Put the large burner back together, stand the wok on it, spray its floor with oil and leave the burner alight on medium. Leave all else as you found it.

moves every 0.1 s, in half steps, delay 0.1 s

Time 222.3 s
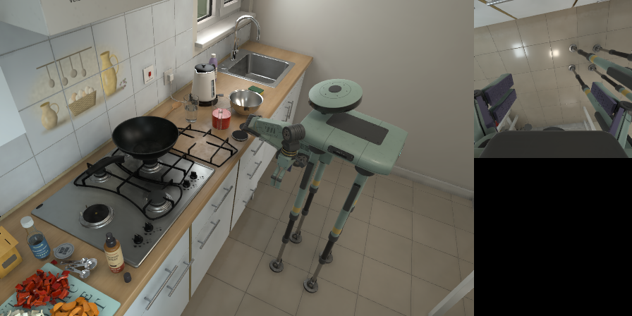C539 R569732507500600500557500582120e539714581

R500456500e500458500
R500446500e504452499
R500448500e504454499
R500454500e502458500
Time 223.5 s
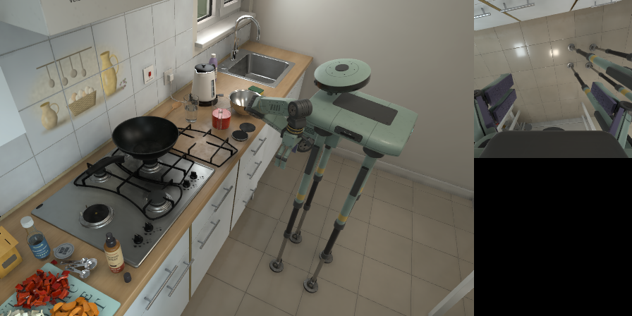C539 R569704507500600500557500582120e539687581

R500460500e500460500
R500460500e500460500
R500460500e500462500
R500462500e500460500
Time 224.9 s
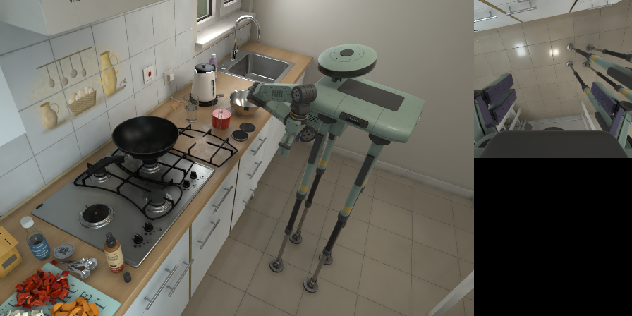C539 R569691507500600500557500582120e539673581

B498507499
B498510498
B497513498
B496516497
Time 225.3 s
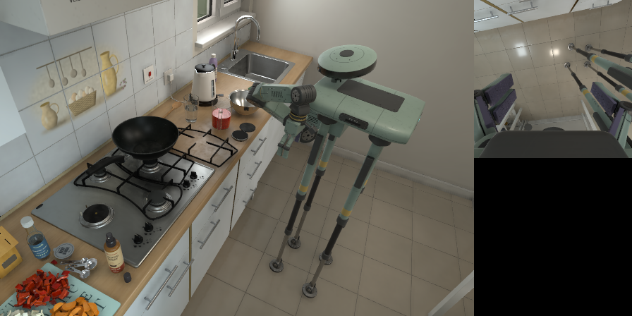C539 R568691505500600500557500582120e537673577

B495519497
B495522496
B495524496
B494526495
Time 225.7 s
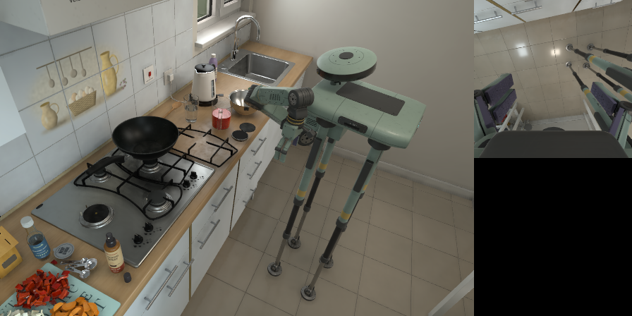C539 R564691498500600500558500582120e535673572

B494528495
B493531494
B493533494
B492535494
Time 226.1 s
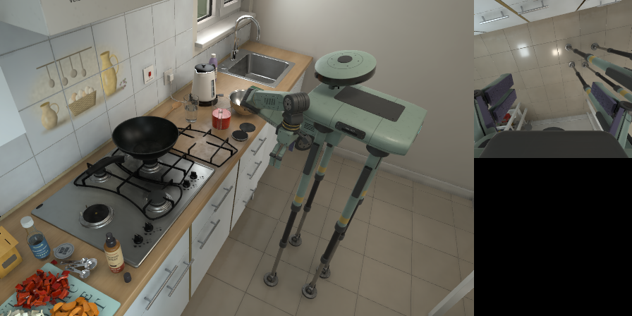C539 R558691487500600500559500581120e529673559

B491537494
B491538493
B491540493
B491541493
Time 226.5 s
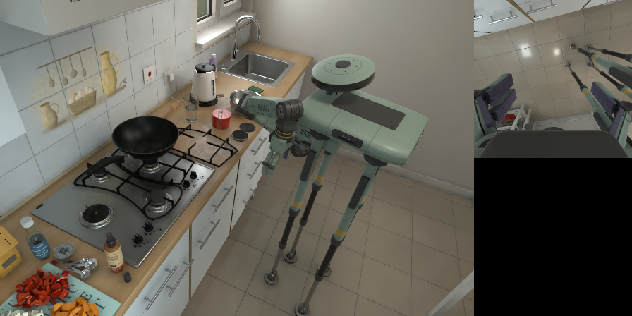C539 R550691473500600500561500579120e522673546

B490543492
B490543492
B490544492
B490544492
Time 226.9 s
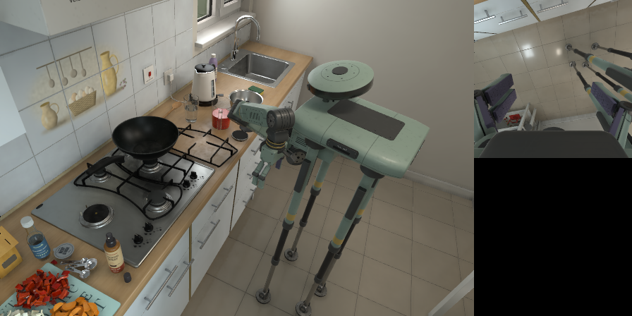C539 R542691460500600500562500578120e516673535

B490546492
B490546492
B490546492
B490545492
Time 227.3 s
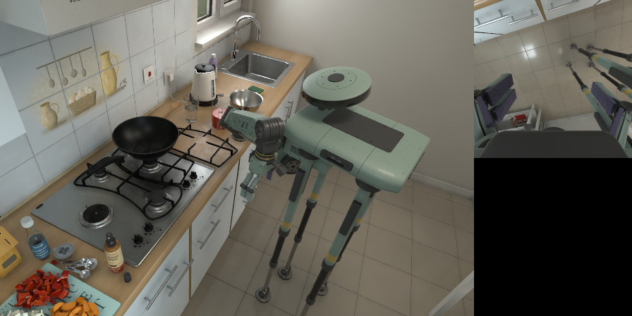C539 R530691442500600500565500576120e506673516

B490545492
B490545492
B490544492
B490543492
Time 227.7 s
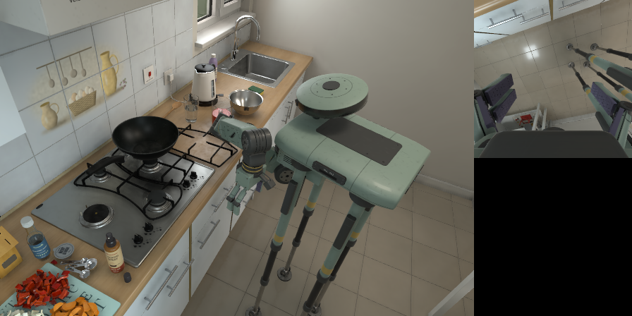C539 R519691426500600500566500575120e497673501

B490542492
B491540493
B491540493
B492538493
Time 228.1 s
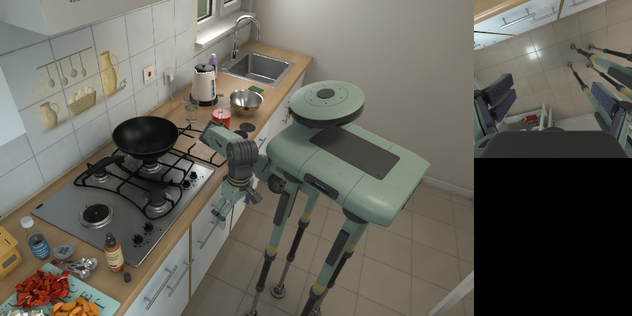C539 R509691412500600500568500573120e489673488

B492536494
B492534494
B493531494
B493529495
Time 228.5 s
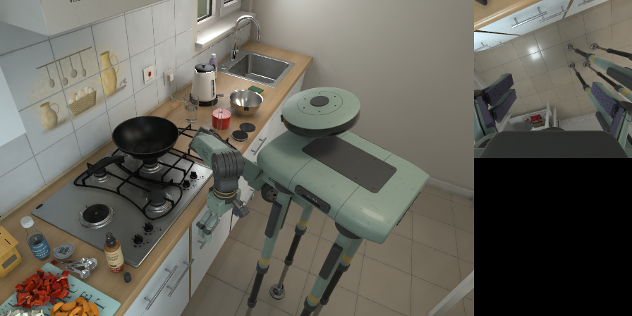C539 R501691401500600500569500572120e482673477

B494527496
B494524496
B495522496
B496519496
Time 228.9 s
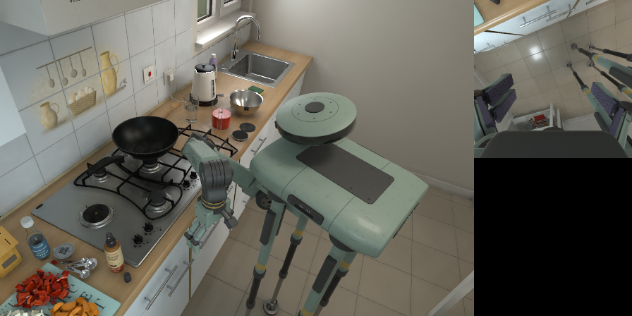C539 R495691393500600500570500571120e478673470

B496517497
B497514497
B497511498
B498508499
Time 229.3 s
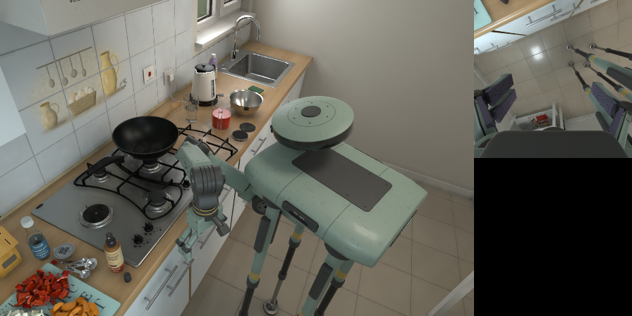C539 R490691387500600500571500570120e473673464

B499505499
hold
hold
hold
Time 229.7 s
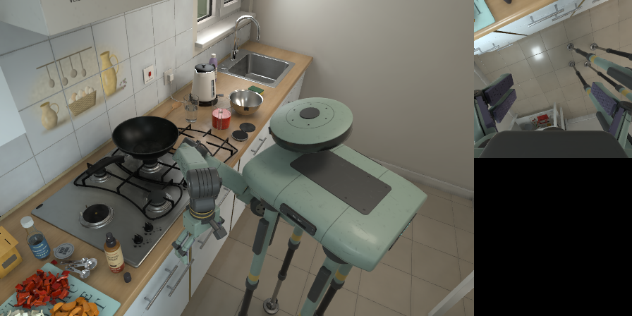C539 R489691385500600500571500570120e473673463

hold
hold
R490504521500502500486
R478510542500504500500
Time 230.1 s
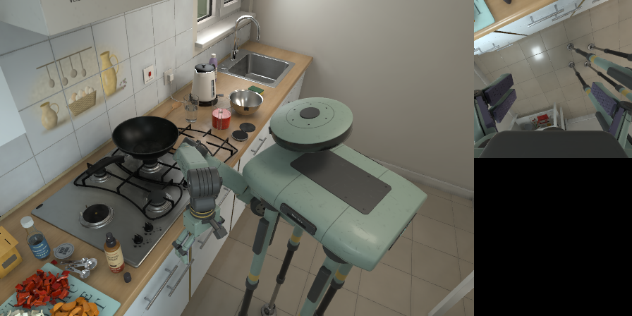C539 R488691386500600500571500570120e473673463

R467518565500504500500
R459522583500506500500e491520588
R453524594500508500500e498520603
R454524596502508500500e506522601
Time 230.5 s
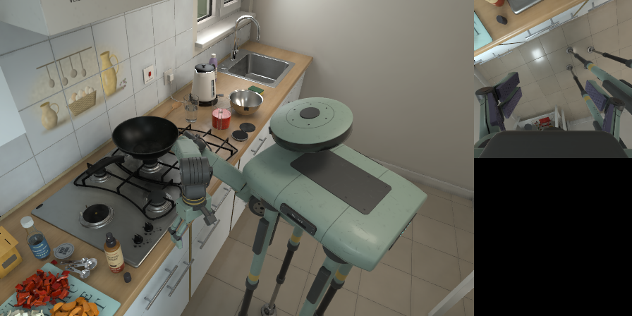C539 R481695401500600499574501567106e470677477

R452526597502508500500e511524598
R451524595502508500500e519524596
R453524594502508500500e526522590
R454524596502508500500e532522589
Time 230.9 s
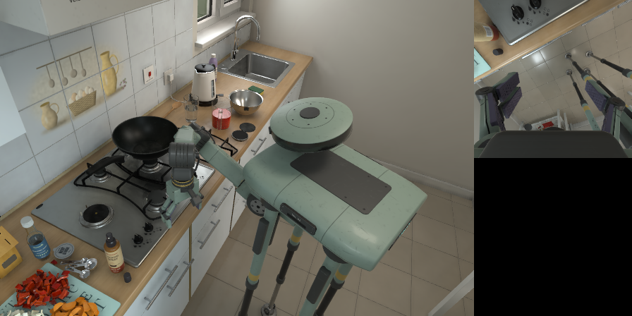C539 R471700422500600500578500562106e473682499

R454524598500508500500e537522586
R456524598500508500500e543522583
R466522598502508500500e547520576
R476522604502508502500e556518576
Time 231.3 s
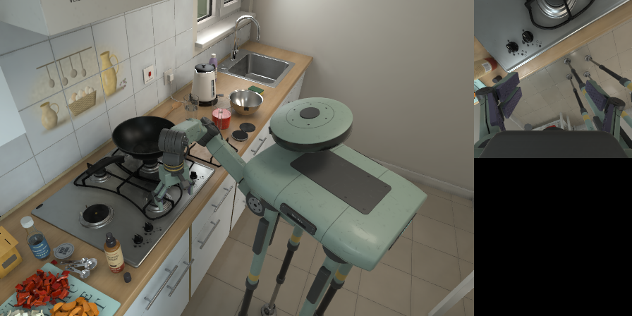C539 R461706443500600499582500558106e481687518

R488522605502508502500e575508578
R501520604500508500500e598488575
R513518604500508500500e610486570
R524518607502508500500e616490562
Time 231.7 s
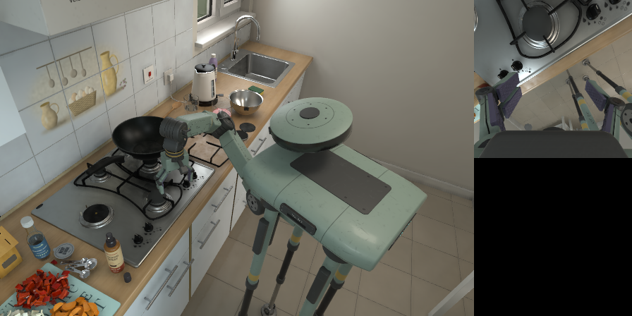C539 R460710466500600499585500553106e497689535

R534516605502508500500e608504554
R541514602502508500500e614504544
R544514597500508500500e611510537
R544514599500508500500e612508526
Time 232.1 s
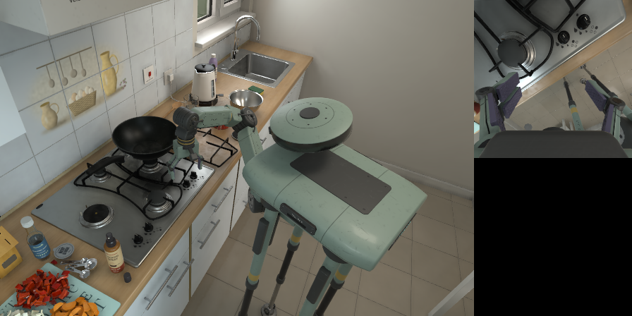C539 R467714489500600500588500547106e522689547

R542512599502508500500e616500515
R545512601502508500500e616498505
R544512599502508500500e609496494
R542514599502508498500e596502491
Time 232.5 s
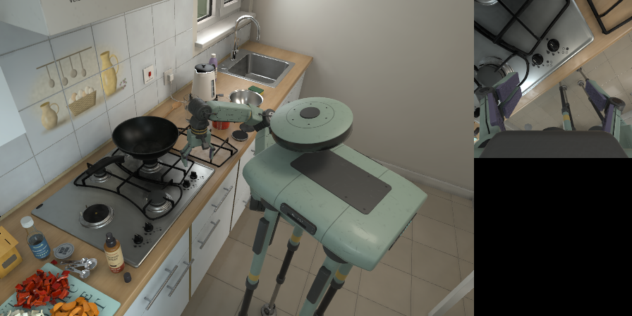C539 R477717510499600500591501542106e547690551

R542514599500508498500e589502486
R542514597500508500500e580506484
R542514599502508500500e577496477
R542514599502508500500e561502480
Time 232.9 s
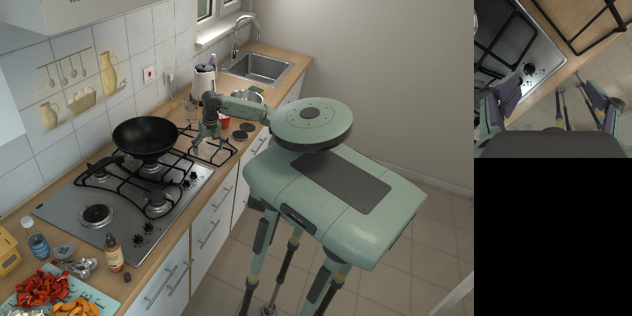C539 R488721535500600499593500536106e572691547

R544514597502508500500e551516489
R544516599502508500500e549504481
R546518598502508500500e543500480
R547518594502506500500e531514491
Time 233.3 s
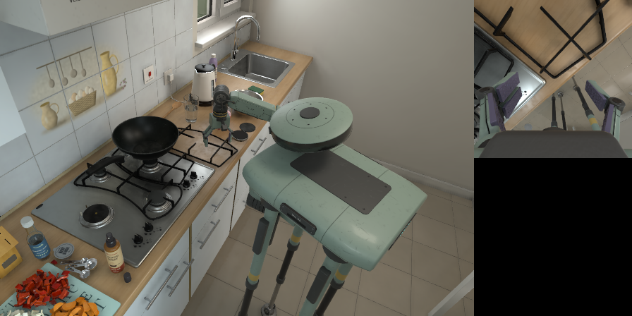C539 R498724556500600499595500530106e582693544

R547522594502506500500e525518494
R548526596502508500500e527498484
R549526594502508500500e521492485
R551526593502508500500
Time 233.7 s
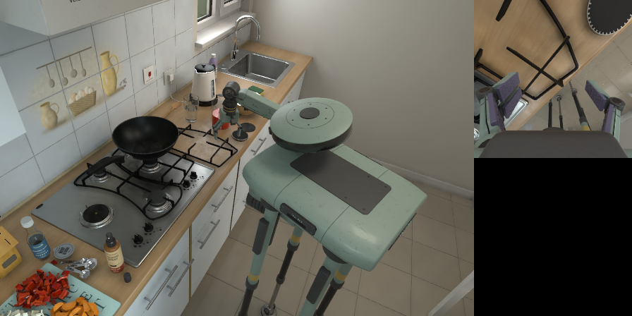C539 R509729577500600499597500525106e588694541

R553530593502508500500
R553530593502508500500
R550528585502508500500
R547528582502508500500
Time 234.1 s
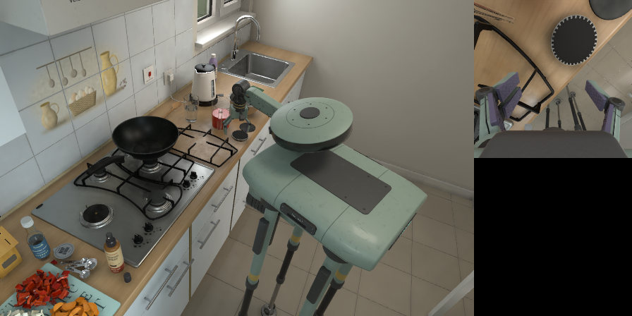C539 R521735596500600499598500519106e589699543

R535522564
R522514542502504500500
R509506521
hold
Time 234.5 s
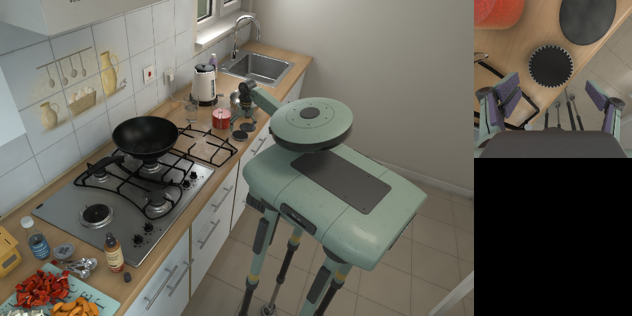C539 R527739606500600499599500516106e588701544

hold
hold
hold
hold
R493522506
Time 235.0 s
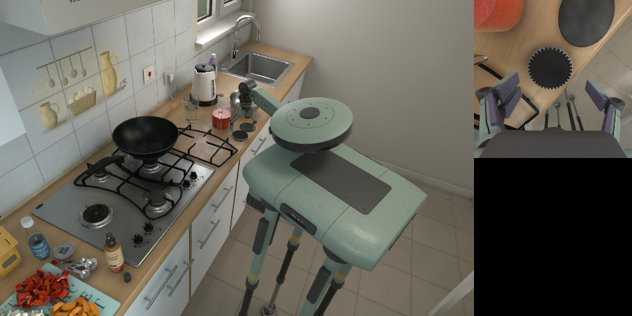C539 R527739606500600500599500516106e588701544

R488544511
R488558511
R493554506
R498540500
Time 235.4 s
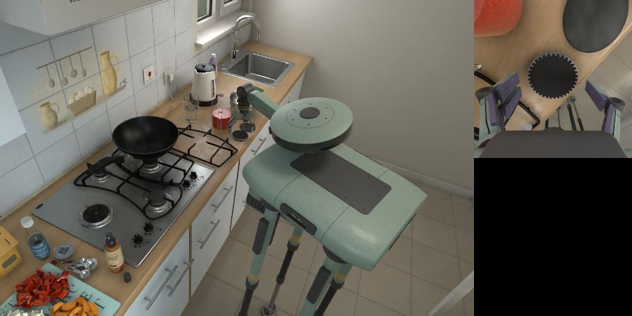C539 R525747608500600500599500516106e587705546

R500522500
R500510500
hold
hold
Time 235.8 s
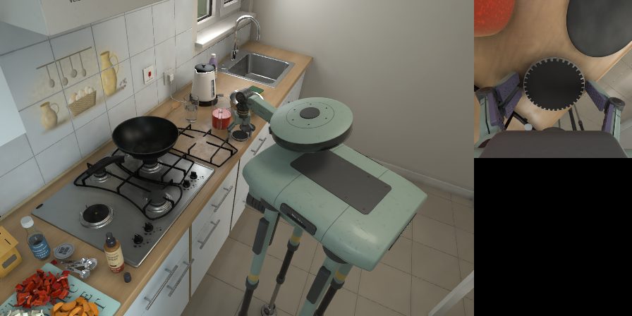C539 R525753608500600500599500516106e588708546

R500500500500500500476
hold
hold
hold
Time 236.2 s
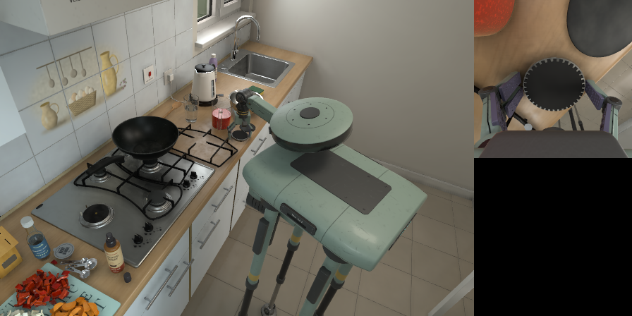C539 R524753608500600500599500516099e588708546

R502502500500500500500
hold
hold
R500504500
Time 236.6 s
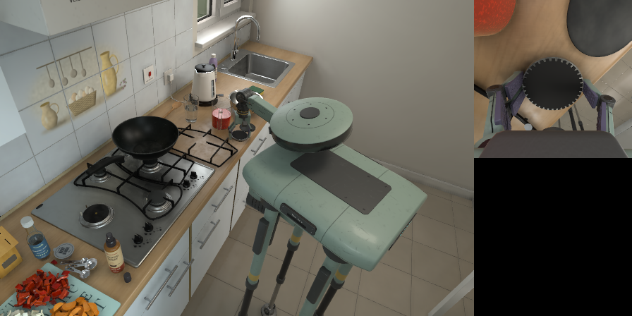C539 R525752608500600500599500516093e588708546

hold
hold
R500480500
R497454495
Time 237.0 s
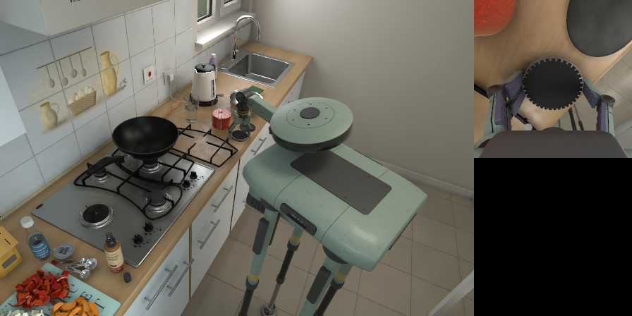C539 R525752608500600500599500516092e588707546

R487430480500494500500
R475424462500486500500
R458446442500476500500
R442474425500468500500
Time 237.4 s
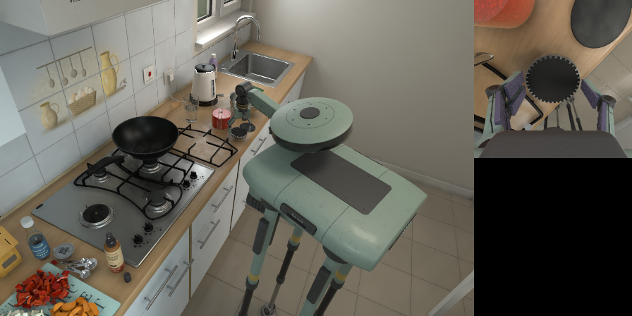C539 R521738602500600500597500524094e586701545

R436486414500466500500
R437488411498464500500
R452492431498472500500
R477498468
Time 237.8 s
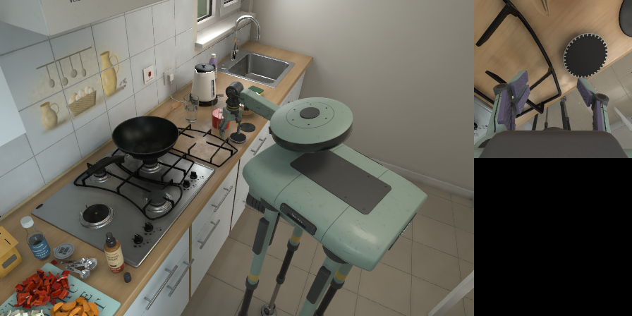C539 R509735586500600501589500545082e585699545

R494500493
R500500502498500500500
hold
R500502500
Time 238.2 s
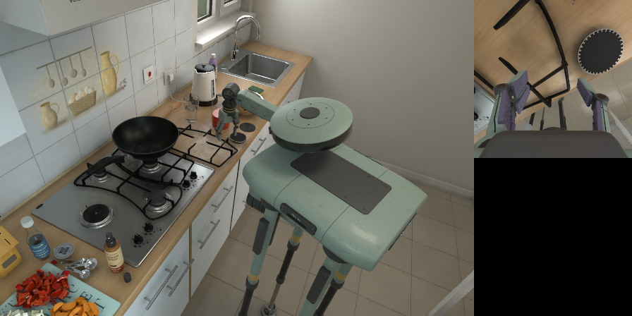C539 R506734582500600500587500550082e584699545

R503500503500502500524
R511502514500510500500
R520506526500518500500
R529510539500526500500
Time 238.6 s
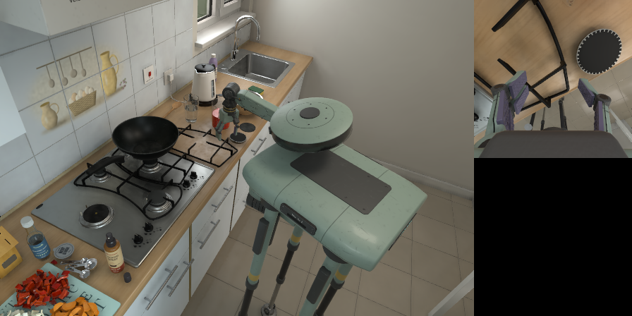C539 R507735584500600500589500546093e585699545

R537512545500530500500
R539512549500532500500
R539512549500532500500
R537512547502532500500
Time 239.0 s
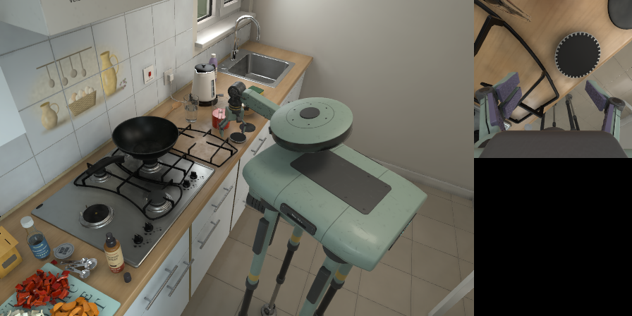C539 R515737594500600500597500524106e587701544

R532512542502528500500
R523508532500520500500
R515504521500514500500
R506502509
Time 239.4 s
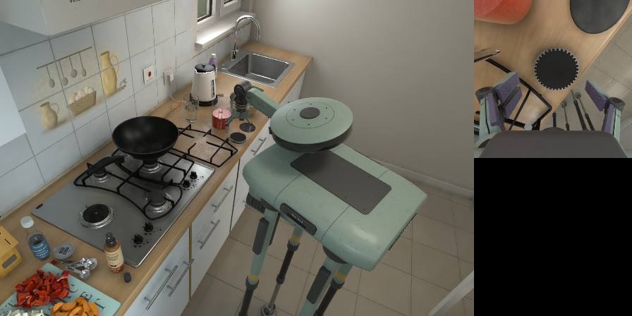C539 R521739602500600500600500507106e587701544

hold
hold
R500522500
R502544502
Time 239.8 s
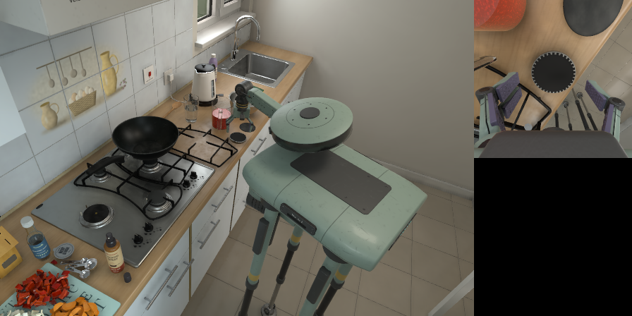C539 R522740603500600500600500504106e587701544

R502554502
R500550502
R500536500
R502522500
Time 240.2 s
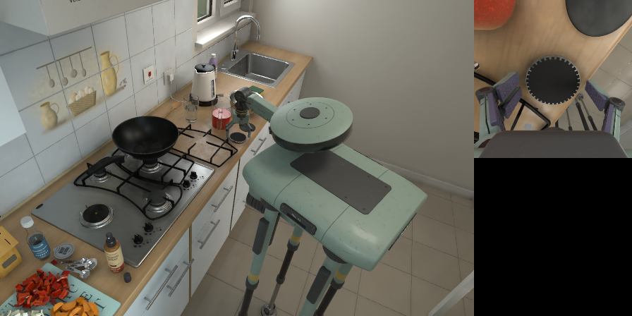C539 R522751603500600500600500504106e589707545

hold
R500502500
R500500500500500500476
hold
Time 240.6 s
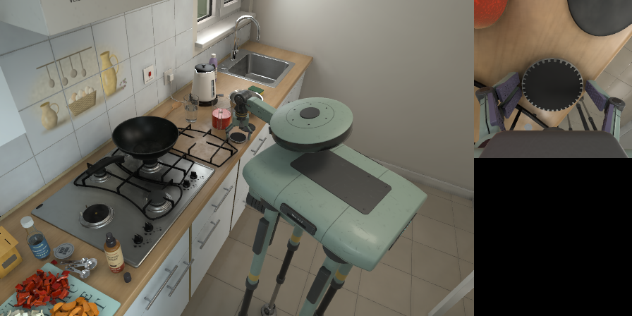C539 R522753603500600500600500504106e590708545

hold
hold
hold
hold
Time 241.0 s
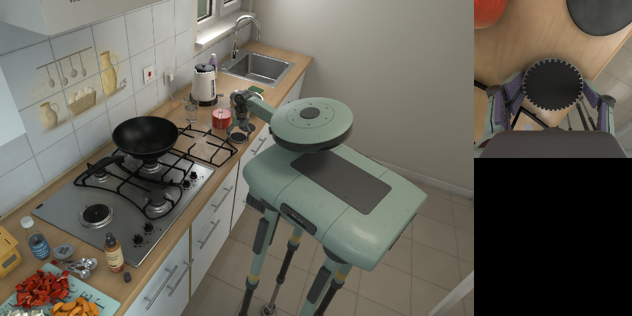C539 R523752603500600500600500504093e590708545

hold
hold
hold
hold
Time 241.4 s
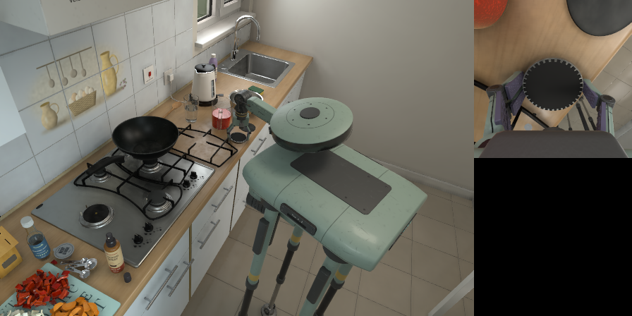C539 R523752603500600500600500504092e590708545

R498480498
R495454495
R491428486500498500500
R482420473500492500500
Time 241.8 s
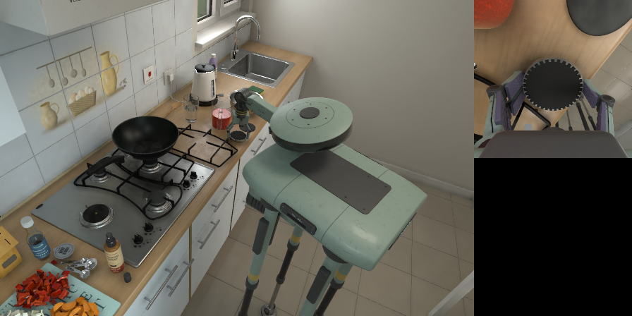C539 R522746602500600500600500505092e588703544

R465440454500480500500
R450470433500468500500
R443486420500462498500
R443490418500462498500
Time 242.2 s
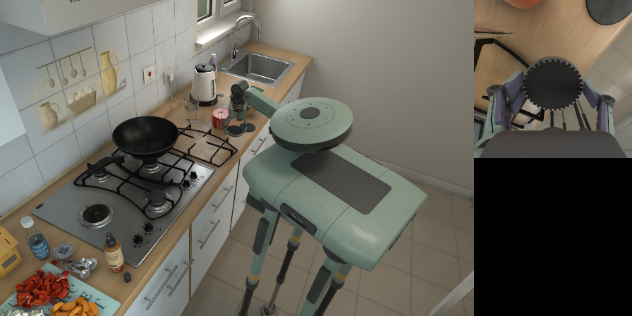C539 R513735591500600501598500522092e586699544

R441492417498462500500
R440494415498464500500
R440496413498464500500e475492510
R442496413498468500500e472492510
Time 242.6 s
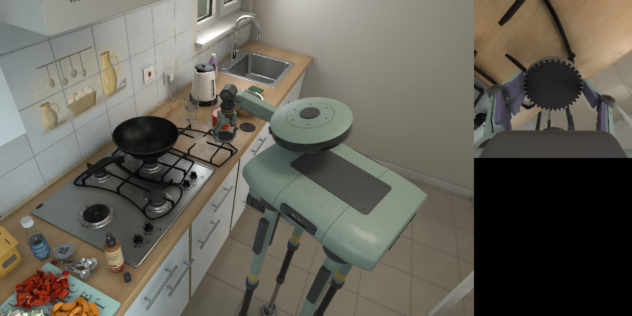C539 R502734575500600501589499545092e583698545

R441496409498470500500e466492512
R440498407498470500500e460490513
R442498406498470500500e456490514
R445498408498472502500e450490513
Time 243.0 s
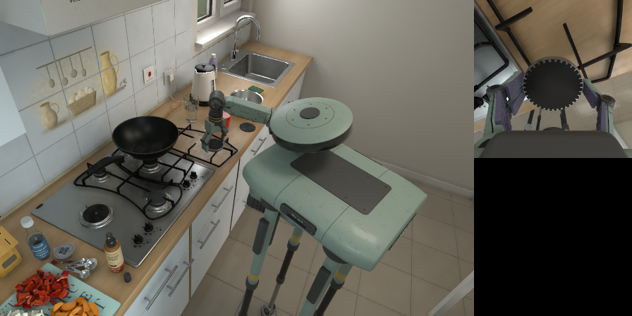C539 R488733553501600500574499567092e573695548

R444500406500472502500e443488513
R445500408500470500500e435486510
R442500406498470500500e426488510
R442500406498470500500e422486507
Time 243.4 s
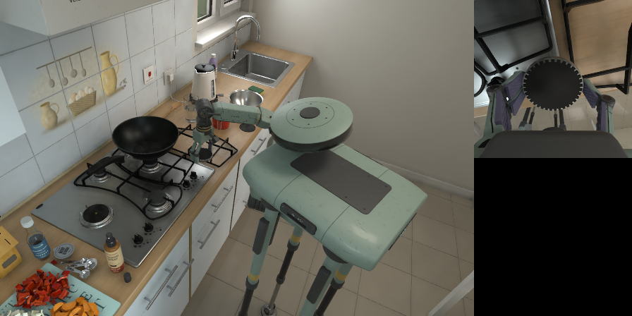C539 R477733535500600501560499580092e563693550

R444498406498470500500e418484502
R444498406498472500500e415484496
R444500406498472500500e410484491
R443500408500472502500
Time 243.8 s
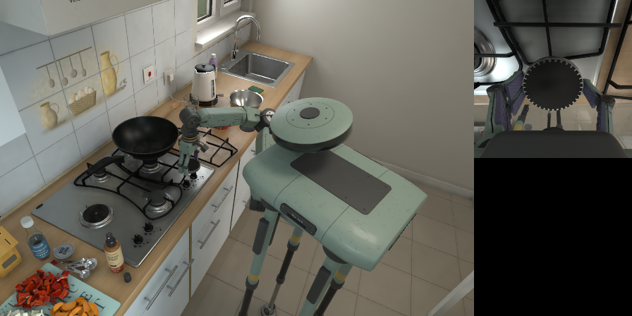C539 R463733512501600500538500593092e540688550

R439500409500470502500
R435500412498470500500e384520485
R428500417498472500500e382526477
R423502423498474502500
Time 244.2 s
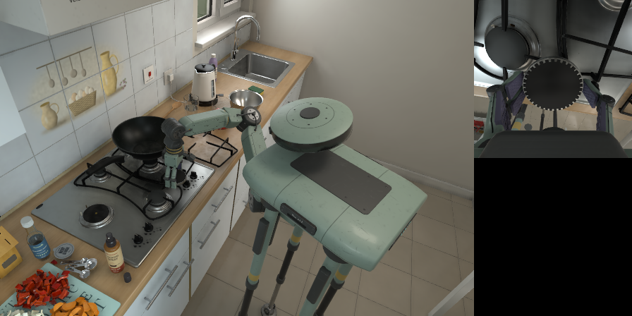C539 R452733494501600500519500598092e522689547

R420502427500476502500
R415500433500478502500
R409502440500480502500
R408502447500482502500
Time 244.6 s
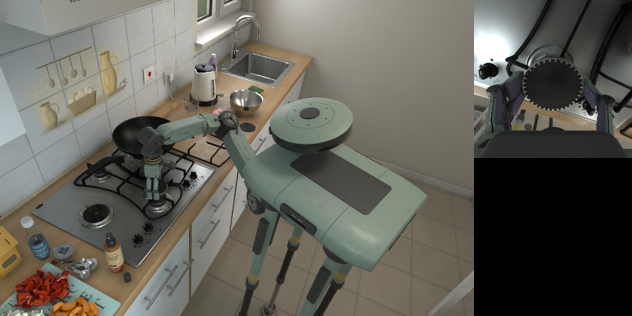C539 R432734477501600500499500600092e495690534

R407502449498480502500
R414502453498482502500
R433502464500486502500
R454502477500490502500
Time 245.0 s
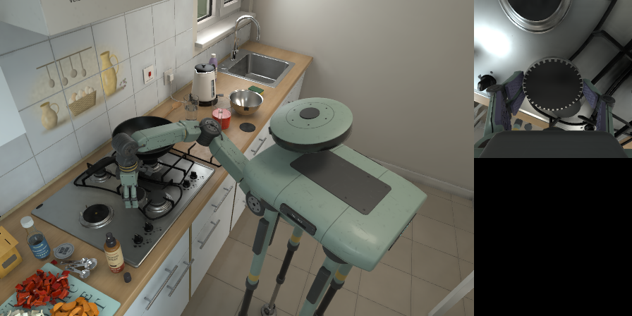C539 R415734467501600499486501599092e482692523

R477500491
R492500500
hold
hold
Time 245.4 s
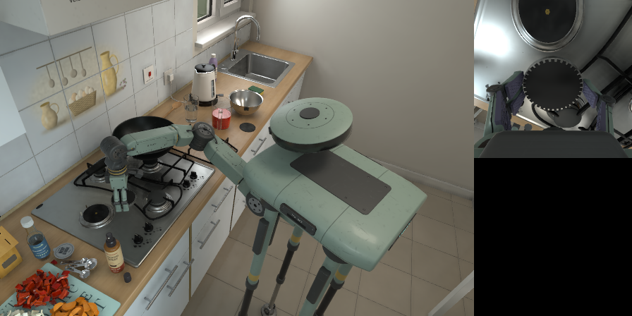C539 R408735463500600500482500598092e477693518

R478504495
R454510488
R432518480
R423522476
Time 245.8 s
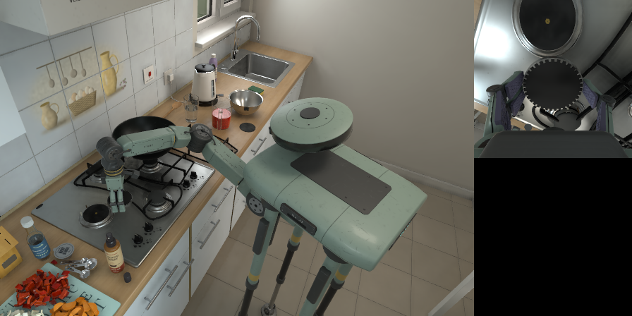C539 R402736462501600499482501598092e472696511

R419522475501498504500
R423522478
R443528484
R465534489500500502500
